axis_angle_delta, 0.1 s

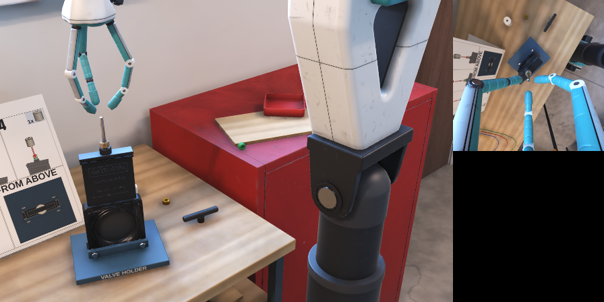R 430 166 331, 0 0 -100, -98 18 0, 27, tips 0 -20 199, 17 10 199, -17 10 199. Camera -363 602 691, 65 -61 -46, -69 -73 -1

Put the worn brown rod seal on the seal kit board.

position: 0.0 0.0 -3.1; rotation: -0.83 0.41 -0.38 0.1; gripper: 2.7; thumb: 0.0 0.1 0.0; index: 0.0 0.0 0.0; middle: 0.0 -0.1 0.0
